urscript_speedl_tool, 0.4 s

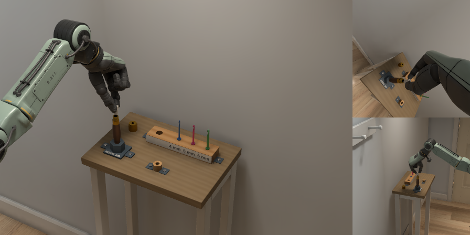R -159 886 1325, 29 93 -23, 28 15 95, 3, tips 20 39 148, 22 66 149, 8 54 76, -14 51 67. Camera 1044, 0 58 82, 100 -1 0

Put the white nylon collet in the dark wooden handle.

speedl(in_tool([0.012, 0.010, 0.014, 0.12, 0.09, -0.04]), a=5)
rq_move(255)
set_thumb([0.000, 0.000, 0.000])
set_index([0.000, 0.000, 0.000])
set_middle([0.000, 0.000, 0.000])
set_ring([0.000, 0.000, 0.000])
